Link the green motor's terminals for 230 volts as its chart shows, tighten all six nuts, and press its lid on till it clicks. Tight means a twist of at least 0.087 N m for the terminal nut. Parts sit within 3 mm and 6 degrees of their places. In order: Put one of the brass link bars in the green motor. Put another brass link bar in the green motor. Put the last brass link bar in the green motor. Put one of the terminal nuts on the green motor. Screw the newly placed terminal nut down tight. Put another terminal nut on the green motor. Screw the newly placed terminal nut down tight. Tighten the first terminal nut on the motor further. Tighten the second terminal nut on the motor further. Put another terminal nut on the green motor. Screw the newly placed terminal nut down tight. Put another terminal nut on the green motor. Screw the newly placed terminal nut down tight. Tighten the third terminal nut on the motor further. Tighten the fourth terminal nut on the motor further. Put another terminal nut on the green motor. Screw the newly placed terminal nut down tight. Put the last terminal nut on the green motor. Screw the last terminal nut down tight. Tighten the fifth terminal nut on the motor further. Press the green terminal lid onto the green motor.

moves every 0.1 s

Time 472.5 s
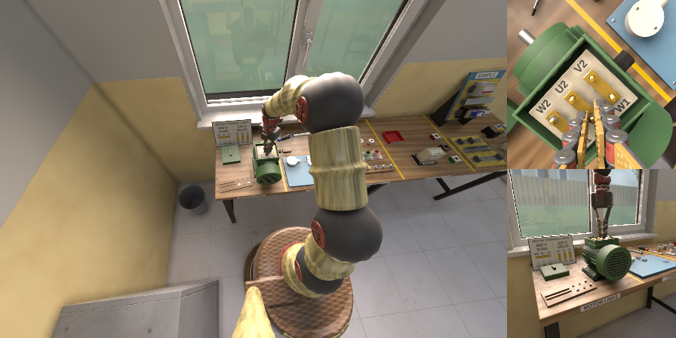C559 R522683394501600500579499439006e538549314

R501498500500548500500
R501498500500560500500
R501497500501561500500
R501497500500561499500
R501497500500561499500
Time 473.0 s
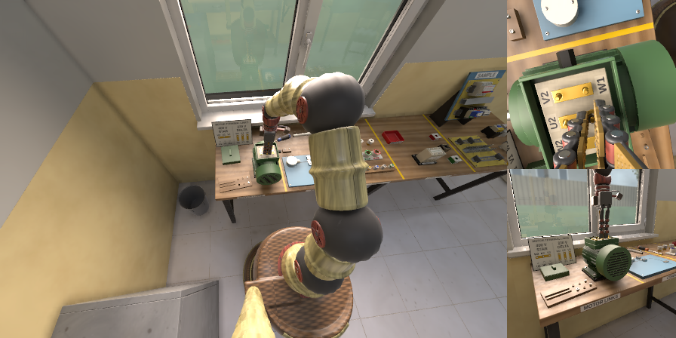C559 R522683394500600499483499401006e538549314

R501498499500561500500
R501498499501561500500
R501497499500560500500
R501497499500560500500
R501497499500561500500
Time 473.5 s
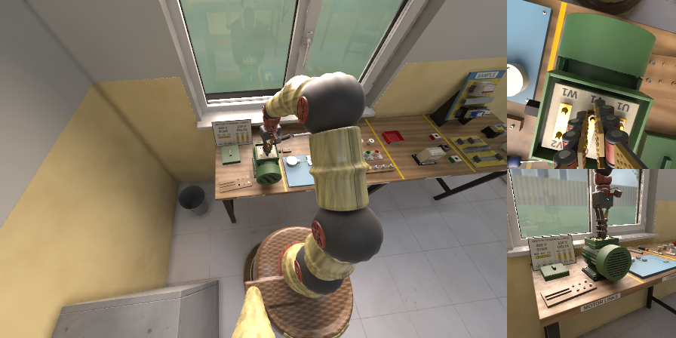C559 R523683394500600500405500469006e538549314

R501497499500561500500
R501497499500561499500
R501498499500561499500
R501498499500561500500
R501498499501561500500
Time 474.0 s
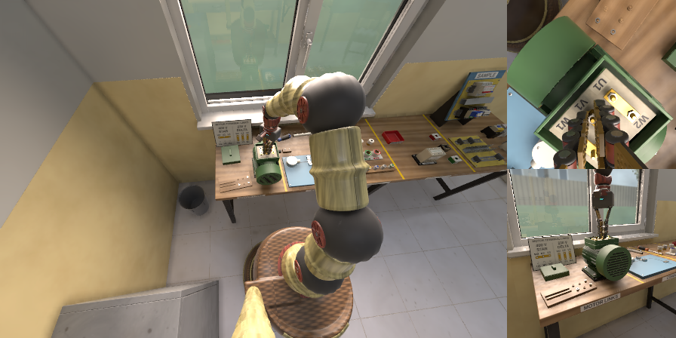C559 R523683394500600500429500570006e538549314

R500498499501561499500
R500497500500561499500
R500498500500561500500
R501498500501561500500
R501498500501561499500
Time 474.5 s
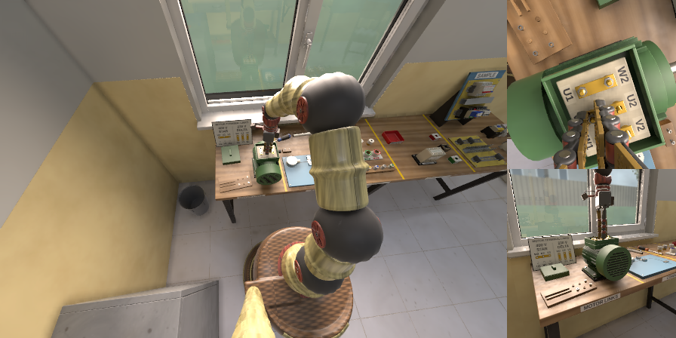C559 R522683394500600500530500595006e538549314

R501497500501561499500
R501497500500561499500
R501496500500557500510
R501496500501536500508
R501496500501514499500
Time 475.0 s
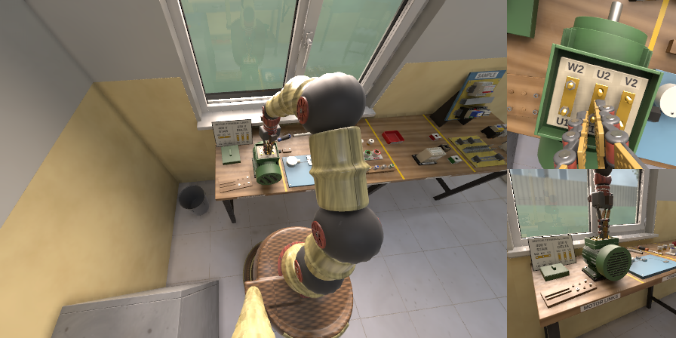C559 R522683394500600500592500539007e538549313

hold
R501497499500500500500
hold
R501499498500496500500
R501497499500475500500
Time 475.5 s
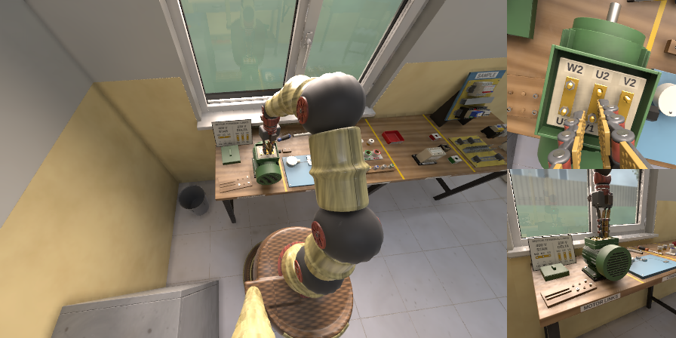C559 R522683394500600500592500540014e538548313

R501496498500453501500
R502496499500442501500
R502497499500440501500
R502498499500439500500
R502498499500439500500
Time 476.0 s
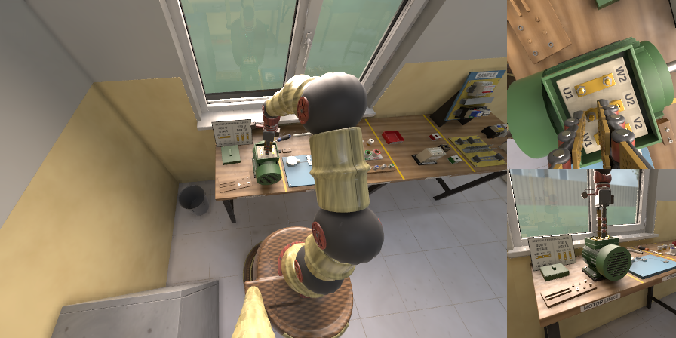C559 R522682394500600500519500598014e538548313

R502498499500439501500
R502498499500439501500
R502498499500439501500
R501499499500439500500
R501499500500439501500
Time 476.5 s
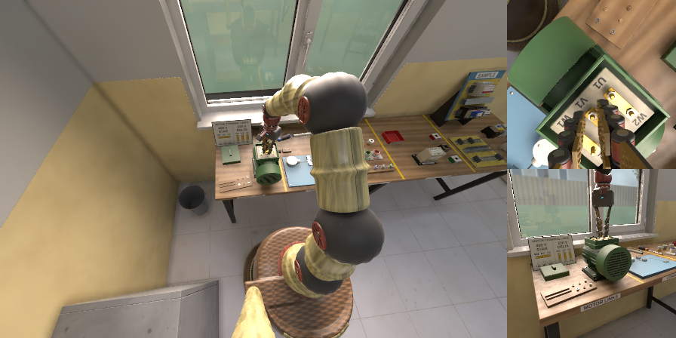C559 R523682394500600500415500553014e538548313

R501499500500439501500
R501498500500440501500
R501498500501439500500
R501498500501439500500
R501498499500439500500
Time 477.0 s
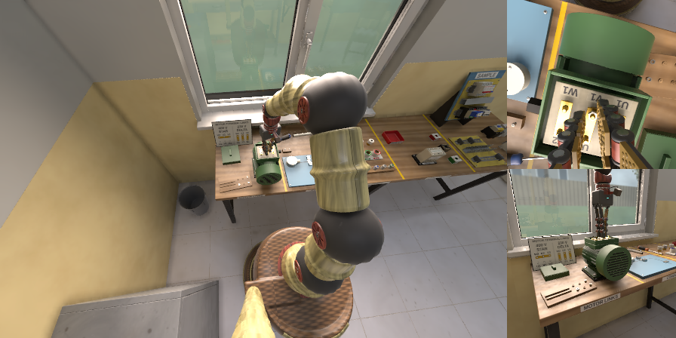C559 R523682394500600500414500450014e538548313

R501498499500439501500
R500499499500439501500
R501500499500440500500
R500500499500439500500
R500500499500439501500
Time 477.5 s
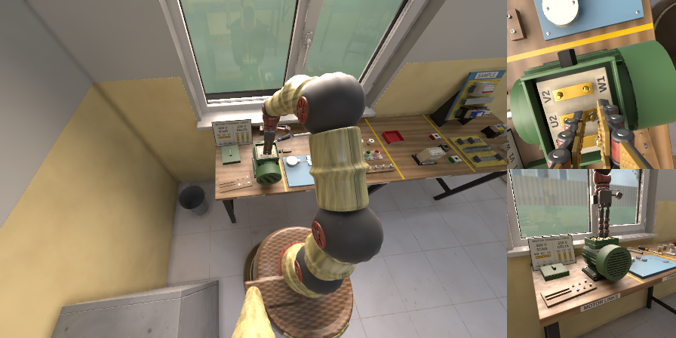C559 R522682394500600500505500400014e538548313

R500501499500439501500
R501501498500439500500
R501500498500443500486
R501499499500464501500
R501499499500486501500
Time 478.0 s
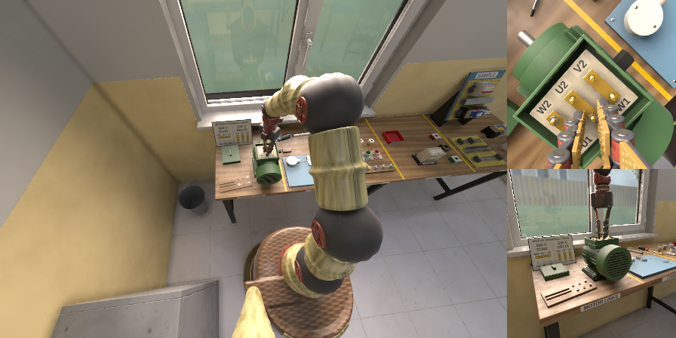C559 R522683394500600499579500439014e538549314

Re498498506
hold
hold
hold
hold
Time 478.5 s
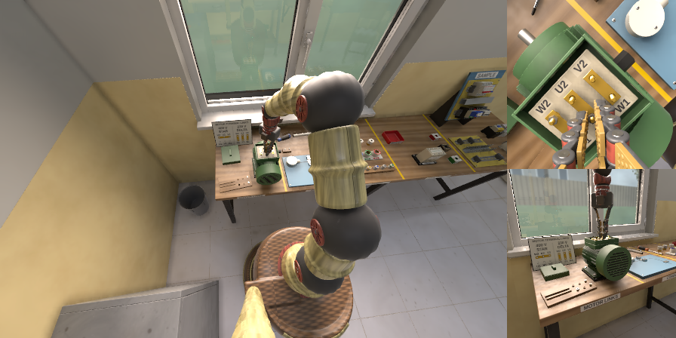C559 R522684394500600499579499439007e538548314

hold
hold
hold
hold
R501497500501524500500
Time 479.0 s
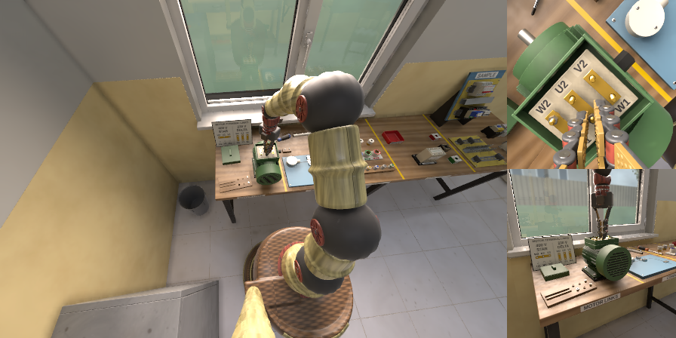C559 R522684394500600499578499437006e538549314

R501497500501548500500
R502497500500560500500
R502497500500561500500
R501497500500561499500
R501497500500561499500
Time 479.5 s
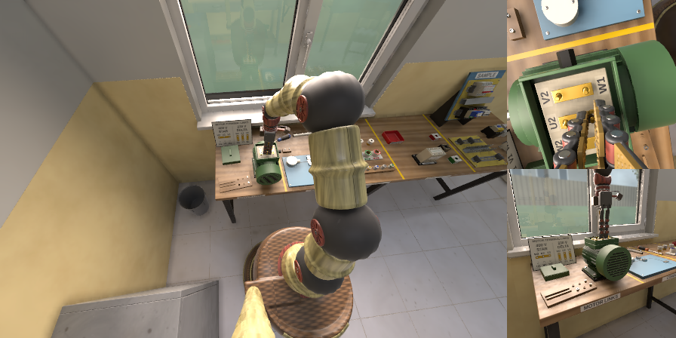C559 R522684394500600500483500401006e538548314

R501497499500561500500
R501498499500561500500
R501497499500561500500
R501497499500561500500
R501497499500561499500
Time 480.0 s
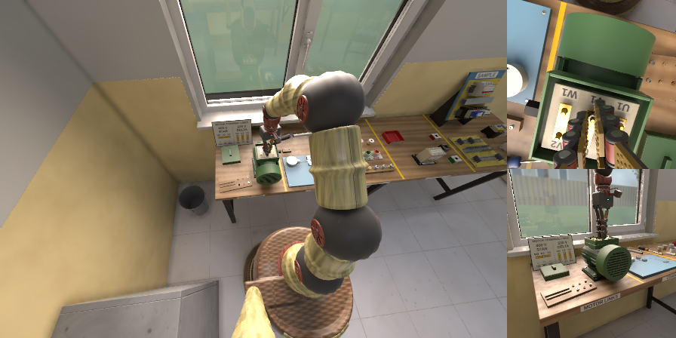C559 R523684394500600500405500469006e538548314

R501497499500561499500
R501497499500561500500
R501498499501561500500
R501498499501561500500
R501498500500561499500
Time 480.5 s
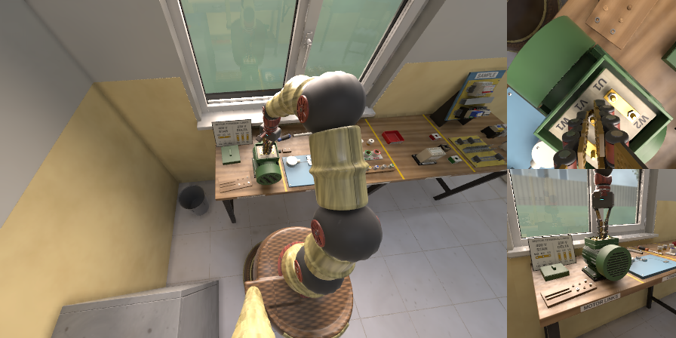C559 R523684394500600500429500570006e538548314

R501498500500561500500
R500497500500561500500
R501497500501561499500
R501498500501561499500
R501498500501561499500
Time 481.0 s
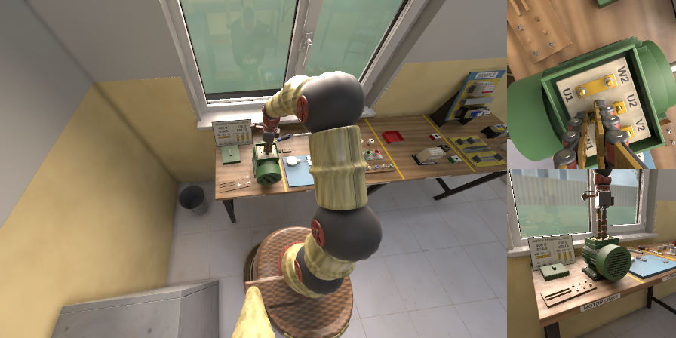C559 R522684394500600500530500595006e538548314

R501497500500561500500
R501497500500560500500
R501496500500557499510
R501496500501537499508
hold
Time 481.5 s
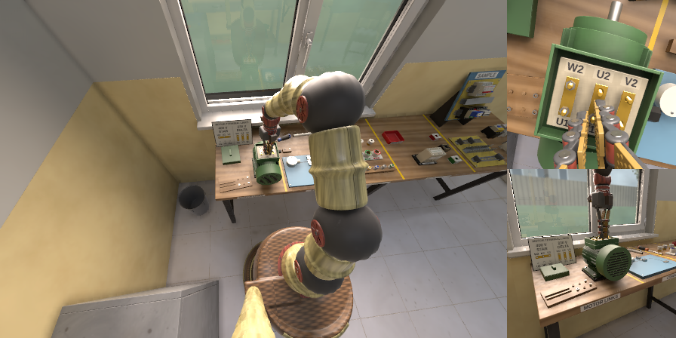C559 R522684394500600500592500540006e538548314

hold
R501496500500500500500
hold
R501499498500496500500
R501498498500475500500
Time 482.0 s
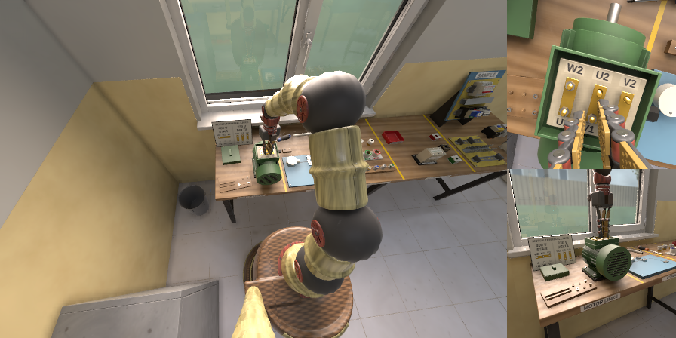C559 R522683394500600500590500543014e538548313

R502496498500453500500
R502496498500442501500
R502497499500440501500
R502498499500439501500
R502498499500439500500
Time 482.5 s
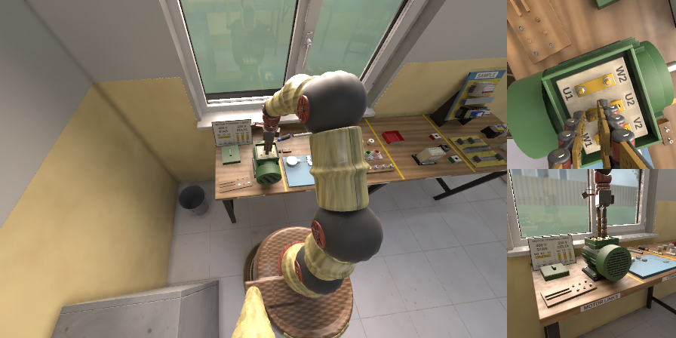C559 R522682394500600500508500600014e538548313

R502498499500439500500
R501498499500439501500
R501499500500439501500
R502499500500439501500
R502499500500439500500
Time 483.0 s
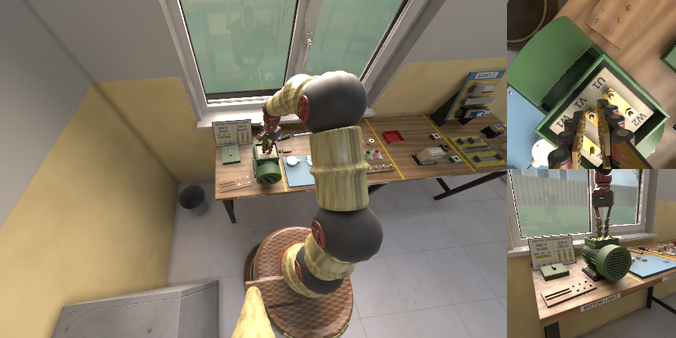C559 R523682394500600500422500562014e538548313

R501498499500439500500
R500498499500439501500
R501498500500440501500
R502498500500440501500
R501498500500439500500
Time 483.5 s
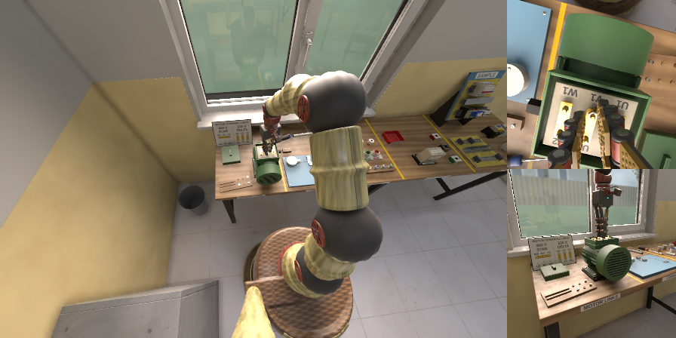C559 R523682394500600500413500450014e538548313

R500498499501439500500
R500499499501439501500
R501500499500439501500
R501500499500439500500
R501501499500439500500
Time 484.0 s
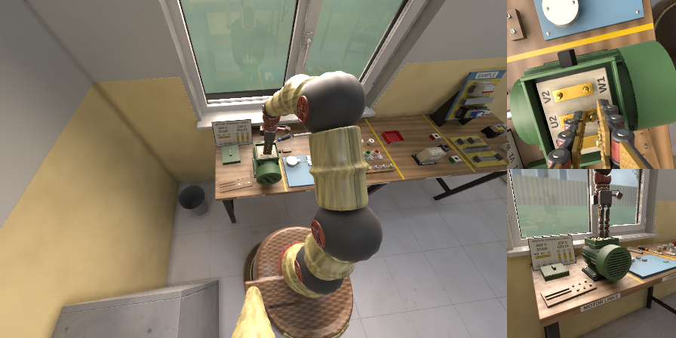C559 R522683394500600500505500400014e538548314

R500501499500439501500
R500500499500439501500
R501499499500443501486
R501498499500464500500
R501499499501486500500
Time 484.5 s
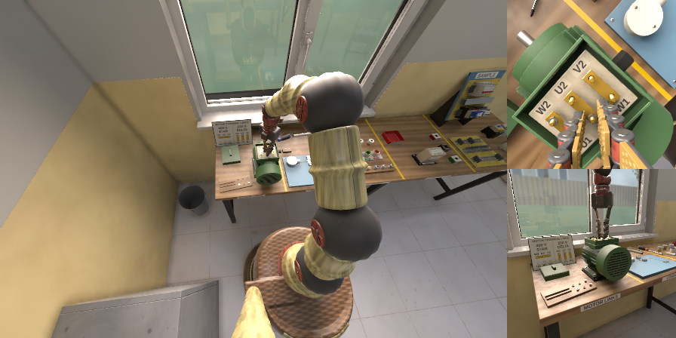C559 R522683394500600499579499439014e538549314

hold
hold
hold
hold
hold
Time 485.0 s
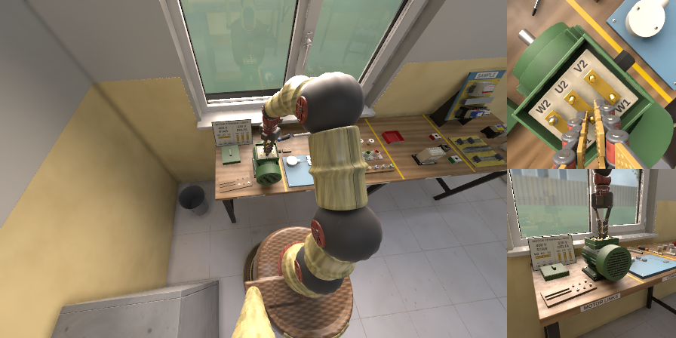C559 R522684394500600500580500439007e538549314

hold
hold
R501497500500524500500
R502497500500548500500
R502497500500560500500
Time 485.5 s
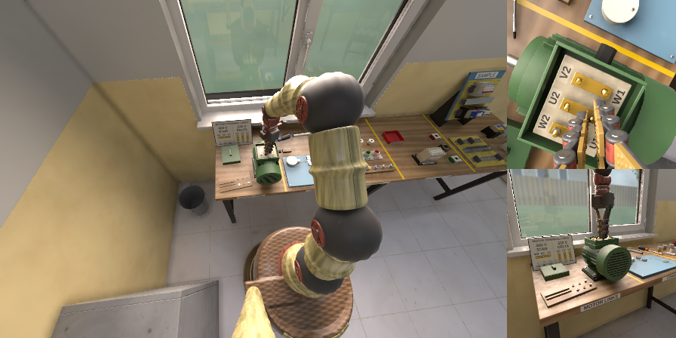C559 R522684394500600500547500412006e538549314

R502497500500561500500
R502497499500561499500
R502497499500561499500
R501497499500561499500
R501497499500561500500
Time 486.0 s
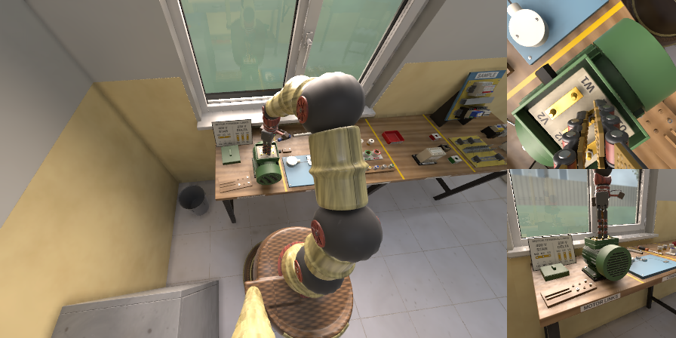C559 R523684394500600500443500418006e538549314

R501497499500561500500
R501497499500561500500
R501497499500561500500
R501497499500561500500
R501497499500561499500
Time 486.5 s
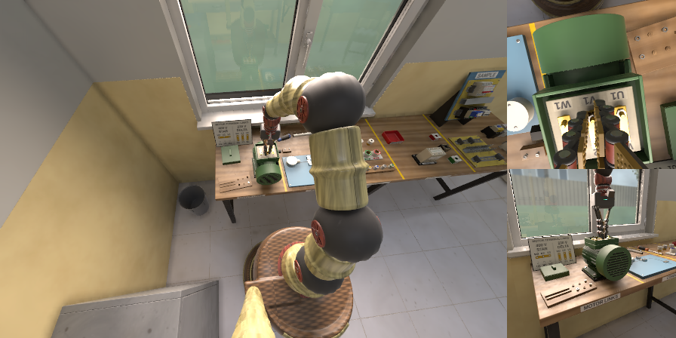C559 R523684394500600500400500502006e538549314

R501497499500561499500
R501497499500561500500
R501497499501561500500
R501497499501561499500
R501497499501561499500
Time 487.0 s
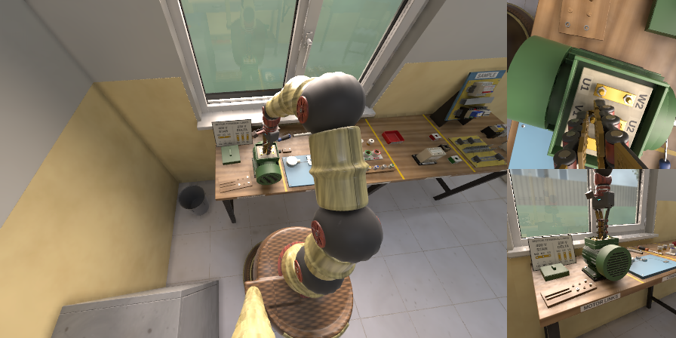C559 R523684394500600500466500594006e538549314

R501497499500561500500
R501497500500560500500
R501497500500560499500
R501497500500561499500
R501497500501561499500
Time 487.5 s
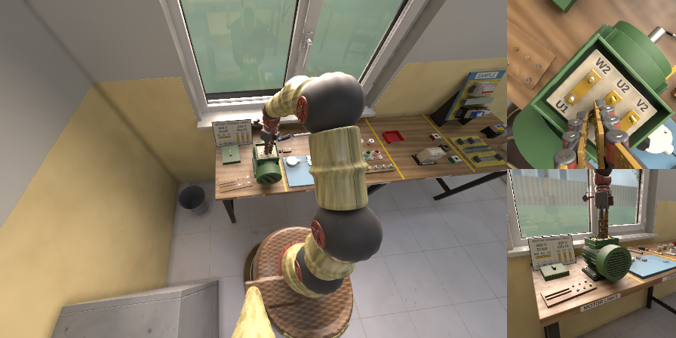C559 R522684394500600499567501574006e538549314

R501496500501557499510
R501496500500537499508
hold
hold
R502496499501500500500
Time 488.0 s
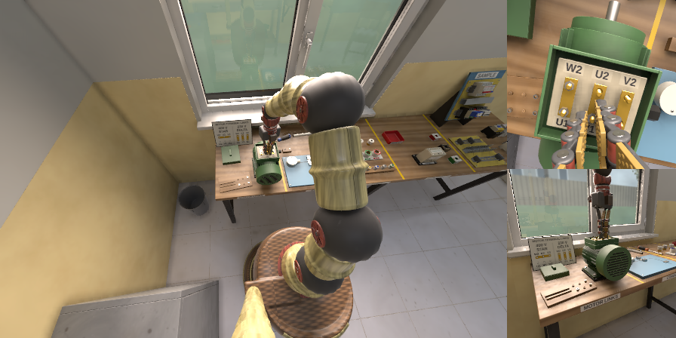C559 R522683394500600500592500538011e538549314

R501497499
R501499498500496500500
R501498499500475500500
R501496499500453500500
R501496498500442501500
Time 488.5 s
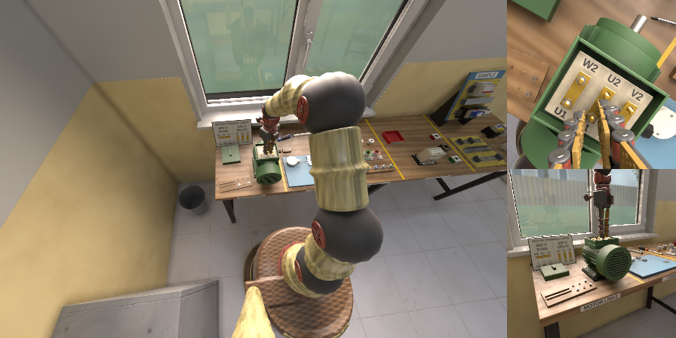C559 R522683394501600500567500574015e538548313

R502496498500439501500
R502497499500439501500
R502498499500439500500
R502499499500439500500
R501499499500439501500
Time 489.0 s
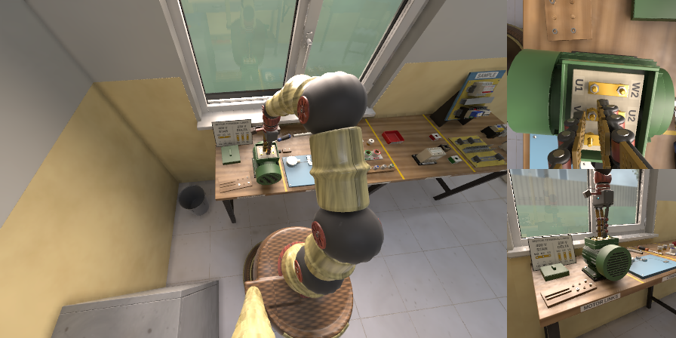C559 R523682394500600500465500594014e538548313

R501498500500439501500
R502498500500439501500
R502498500500439500500
R501499499500440501500
R501498499500440501500
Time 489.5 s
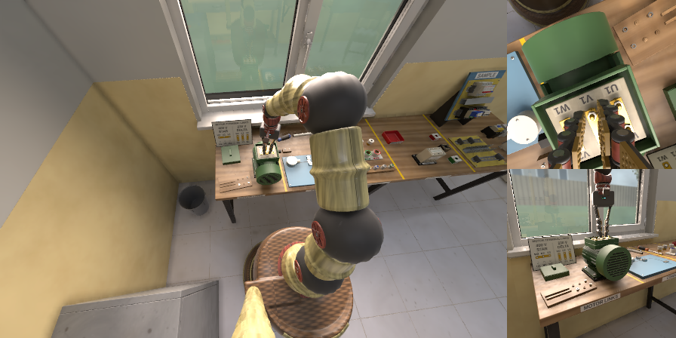C559 R523682394500600500401500513014e538548313

R501498500500439501500
R501498500501439500500
R501499500501439500500
R501499499500439501500
R500498499500439501500
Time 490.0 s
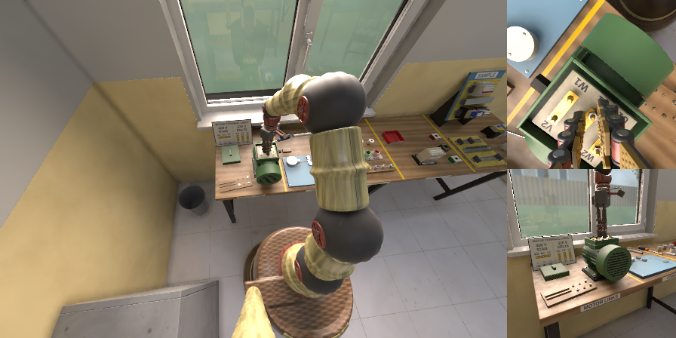C559 R523682394500600500443500418014e538548313

R500499499500439500500
R500500499500439500500
R501501499500439501500
R501501499500439501500
R501501498500439501500
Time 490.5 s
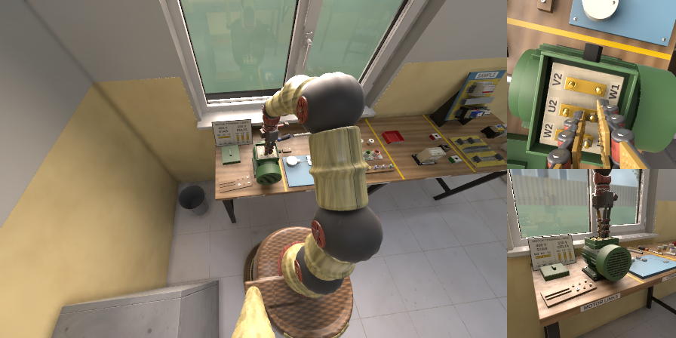C559 R522683394500600499537499407014e538549314

R500500498501443500486
R501499499501464500500
R501498499500486500500
hold
hold
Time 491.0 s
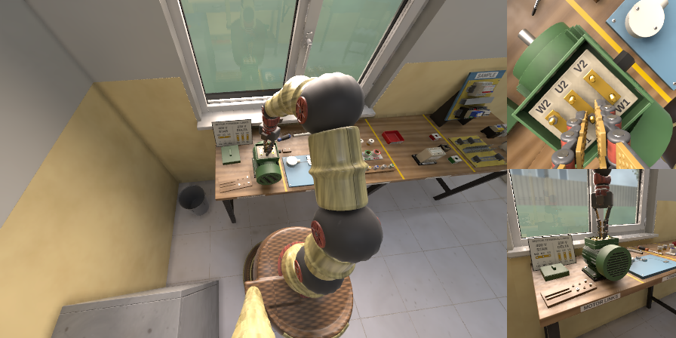C559 R522683394501600500580499439008e538549314

hold
hold
hold
hold
hold
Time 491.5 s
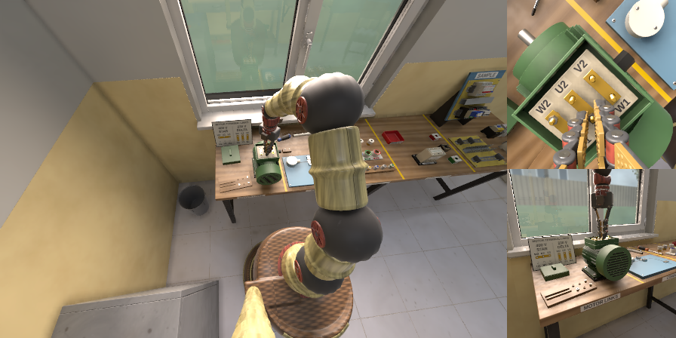C559 R522684394500600500579499439006e538549314

R501498499500524500500
R501498500500548500500
R501498500500560500500
R501498500500561500500
R502498499501561499500
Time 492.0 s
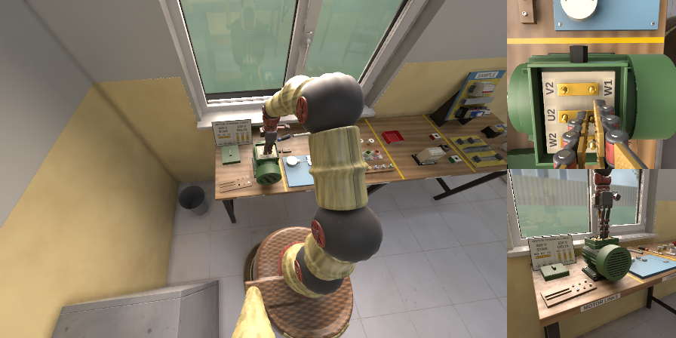C559 R522684394500600499504500400006e538549314

R502498499500561499500
R501498499500561500500
R501498499500561500500
R501498499500560500500
R501498499500560500500
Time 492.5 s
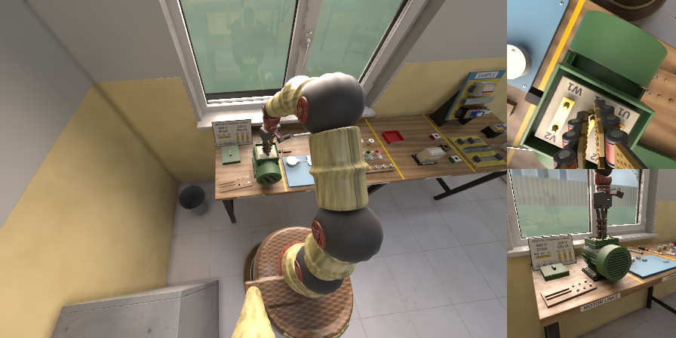C559 R523684394500600500414500449006e538549314

R501498499500561499500
R501498499500561499500
R501498499500561500500
R501498499501561500500
R501498499501561500500
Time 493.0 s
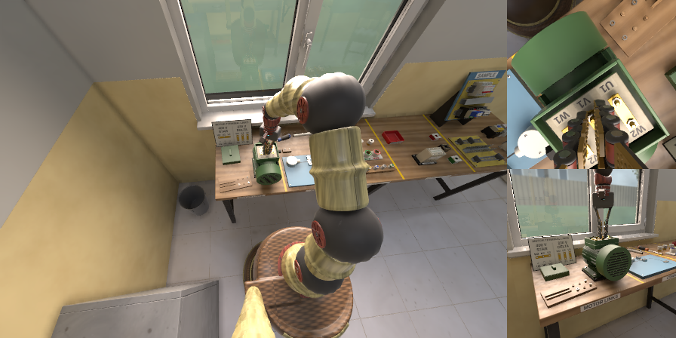C559 R523684394500600500410500544006e538549314

R501498499500561500500
R501498499500561500500
R501498500500561499500
R500498500500561499500
R500498500500559499500
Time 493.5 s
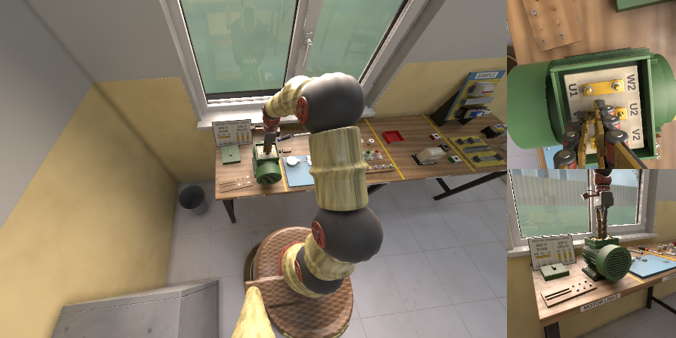C559 R522684394500600499508501600006e538549314

R501498500501553500500
R501498500501545500500
R501498500501538500500
R501498500500532499500
R501498500500526499500
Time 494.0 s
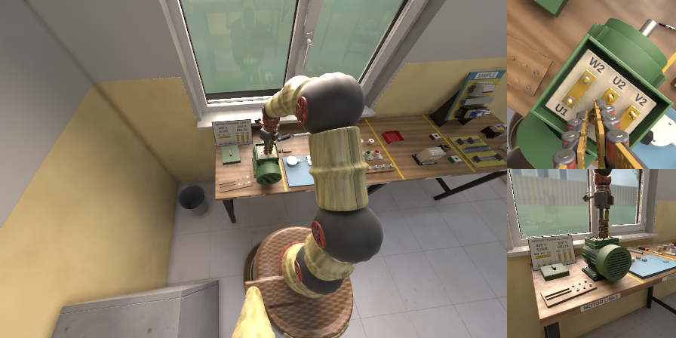C559 R522684394500600500571500570007e538549314

R501498500500520500500
R501498499501512500500
hold
Re498500507
hold
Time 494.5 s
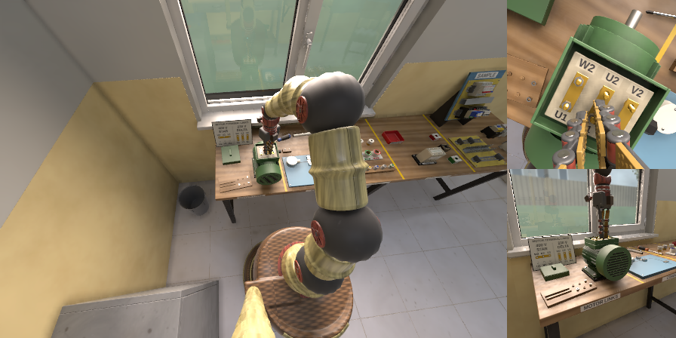C559 R522684394500600500580500560007e538548314

hold
R502498499500500500510
R502498499500500500506
hold
hold
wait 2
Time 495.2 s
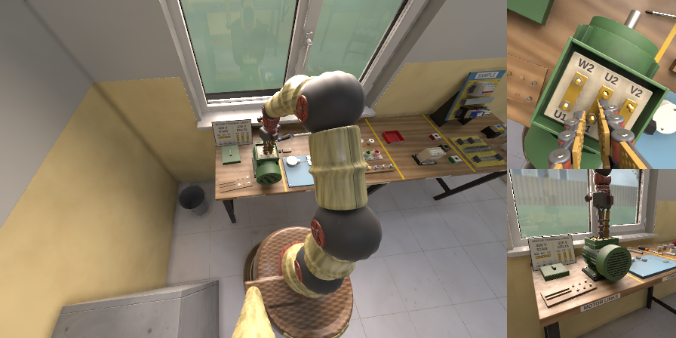C559 R522683394501600500580500560014e538548314

hold
R500499499
hold
hold
hold
R501488499500500501503
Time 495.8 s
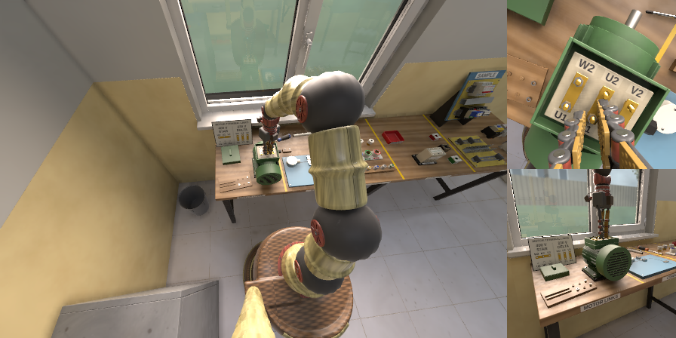C559 R522684394501600500580499560014e538548314

R500478498500498501500
R492472492500490500500
R482474485500480500500
R472482480500467500500
R467491476500456500500
